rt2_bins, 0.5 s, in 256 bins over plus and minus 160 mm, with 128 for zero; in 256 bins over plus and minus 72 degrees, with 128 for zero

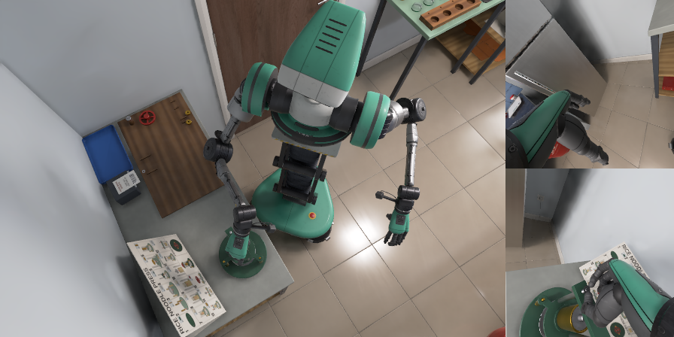R 551 -82 270, 0 -1 -100, 100 5 0, 3, tips 18 33 107, 19 58 107, 6 44 67, -10 41 60, -22 40 54. L 226 441 121, -1 -1 -100, -98 -18 1, 96, tips 15 12 123, 21 -101 126, 4 -106 126, -13 -107 122, -28 -104 102. Base. Camera 711 93 1609, -34 -18 -92, -35 93 -5

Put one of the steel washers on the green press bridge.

0 127 129 126 128 128 128 255 128 128 128 128 128 128 128 128 128 128 128 128 128 128 128 128 128 128 128 128 128 0 128 128 128 128 128 128 128 128 128 128 128 128 128 128 128 128 128 128
